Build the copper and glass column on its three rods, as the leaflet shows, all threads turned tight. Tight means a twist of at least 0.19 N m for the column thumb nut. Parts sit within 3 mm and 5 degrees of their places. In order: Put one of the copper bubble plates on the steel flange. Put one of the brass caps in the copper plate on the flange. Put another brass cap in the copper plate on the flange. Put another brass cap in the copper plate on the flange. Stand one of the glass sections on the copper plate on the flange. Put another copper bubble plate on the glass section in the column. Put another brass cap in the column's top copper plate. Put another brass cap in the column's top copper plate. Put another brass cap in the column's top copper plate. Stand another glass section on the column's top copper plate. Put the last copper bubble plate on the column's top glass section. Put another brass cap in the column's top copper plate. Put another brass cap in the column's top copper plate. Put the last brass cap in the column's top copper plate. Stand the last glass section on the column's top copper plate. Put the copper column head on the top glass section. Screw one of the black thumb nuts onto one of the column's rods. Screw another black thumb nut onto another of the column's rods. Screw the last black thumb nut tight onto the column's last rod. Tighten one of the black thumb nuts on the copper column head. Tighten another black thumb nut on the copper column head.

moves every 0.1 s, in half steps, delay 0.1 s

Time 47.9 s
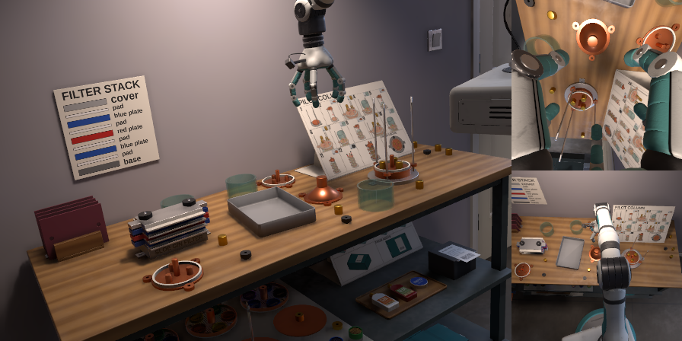C516 R538552606502600502528498596113t500435647i561480647m538552647r462553647l439480647e592444532

B523531471
R495500497 B529540463
B534546457
B537549454
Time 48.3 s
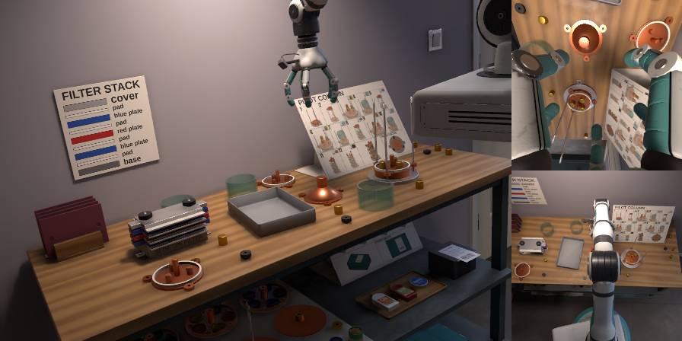C516 R533553611502600501537498593113t500435647i561480647m538552647r462553647l439480647e582444533

B538550453
B537549453
B534545456
B530540462
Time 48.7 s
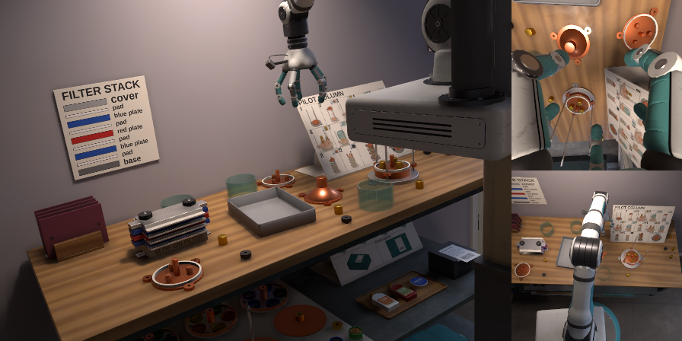C516 R527553620503600501550498587113t500435647i561480647m538552647r462553647l439480647e565444535

B524532470
B516522479
B508511489
hold
